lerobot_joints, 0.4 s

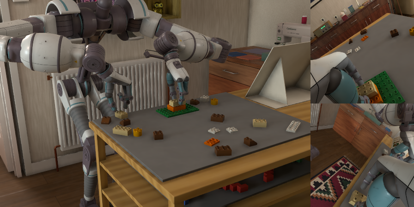R joints 123 67 -100 126 108 -52 -43, 533 -164 54, 1 0 -100, -6 100 0, 19, tips 22 30 153, 23 85 154, 9 54 92. L joints 95 43 -69 130 39 -94 72, 633 61 62, 1 -1 -100, -100 6 -1, 13, tips 21 -35 153, 23 -81 155, 9 -56 79. Torso joints 348. Base. Camera 1788 -888 546, -77 55 -32, 59 81 -2
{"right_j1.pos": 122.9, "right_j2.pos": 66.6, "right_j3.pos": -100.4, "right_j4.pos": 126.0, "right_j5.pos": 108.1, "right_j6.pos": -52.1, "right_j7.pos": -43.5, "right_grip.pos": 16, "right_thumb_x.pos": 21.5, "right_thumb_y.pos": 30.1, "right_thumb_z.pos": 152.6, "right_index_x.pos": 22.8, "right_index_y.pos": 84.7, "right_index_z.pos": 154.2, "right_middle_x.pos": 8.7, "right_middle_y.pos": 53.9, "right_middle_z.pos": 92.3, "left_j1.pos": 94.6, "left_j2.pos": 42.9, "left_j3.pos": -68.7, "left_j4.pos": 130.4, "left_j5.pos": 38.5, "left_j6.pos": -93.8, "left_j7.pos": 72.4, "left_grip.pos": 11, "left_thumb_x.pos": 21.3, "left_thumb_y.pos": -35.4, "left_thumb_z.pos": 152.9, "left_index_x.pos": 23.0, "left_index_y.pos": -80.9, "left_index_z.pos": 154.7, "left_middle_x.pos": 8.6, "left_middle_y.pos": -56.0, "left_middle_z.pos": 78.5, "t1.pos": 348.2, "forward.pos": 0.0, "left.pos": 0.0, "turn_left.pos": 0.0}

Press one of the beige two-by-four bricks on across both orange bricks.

{"right_j1.pos": 122.6, "right_j2.pos": 66.4, "right_j3.pos": -100.4, "right_j4.pos": 125.7, "right_j5.pos": 108.1, "right_j6.pos": -52.0, "right_j7.pos": -43.7, "right_grip.pos": 19, "right_thumb_x.pos": 21.6, "right_thumb_y.pos": 27.9, "right_thumb_z.pos": 153.3, "right_index_x.pos": 21.9, "right_index_y.pos": 88.3, "right_index_z.pos": 154.7, "right_middle_x.pos": 8.7, "right_middle_y.pos": 54.0, "right_middle_z.pos": 92.6, "left_j1.pos": 93.3, "left_j2.pos": 42.9, "left_j3.pos": -69.4, "left_j4.pos": 129.7, "left_j5.pos": 37.2, "left_j6.pos": -92.5, "left_j7.pos": 72.4, "left_grip.pos": 0, "left_thumb_x.pos": 23.6, "left_thumb_y.pos": -60.3, "left_thumb_z.pos": 145.1, "left_index_x.pos": 27.0, "left_index_y.pos": -56.6, "left_index_z.pos": 146.9, "left_middle_x.pos": 8.6, "left_middle_y.pos": -56.0, "left_middle_z.pos": 78.4, "t1.pos": 347.9, "forward.pos": 0.0, "left.pos": 0.0, "turn_left.pos": 0.0}
